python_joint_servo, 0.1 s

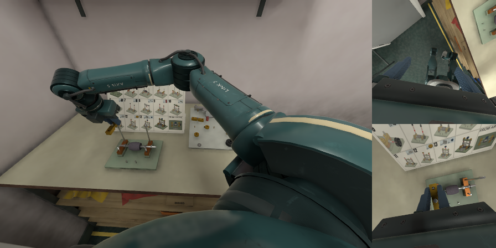R joints 101 16 -100 78 -102 92 106, 574 -104 1013, 30 -29 -91, -71 -71 -1, 18. L joints 136 50 -98 121 130 -98 72, 305 177 1164, 0 0 -100, 0 -100 0, 110. Torso joints 389. Base. Head -42 40. Camera 93 -57 1327, 57 -51 -64, -67 -74 0
right.servo_j([1.767, 0.279, -1.741, 1.363, -1.777, 1.611, 1.858])
right.gripper.move(0.018)
left.servo_j([2.375, 0.874, -1.707, 2.120, 2.262, -1.714, 1.264])
left.gripper.move(0.110)
torso.move(0.389)
base.move(0.000, 0.000, 0.000)
head.move(-0.735, 0.697)

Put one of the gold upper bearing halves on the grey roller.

right.servo_j([1.761, 0.279, -1.743, 1.366, -1.781, 1.607, 1.861])
right.gripper.move(0.000)
head.move(-0.732, 0.698)
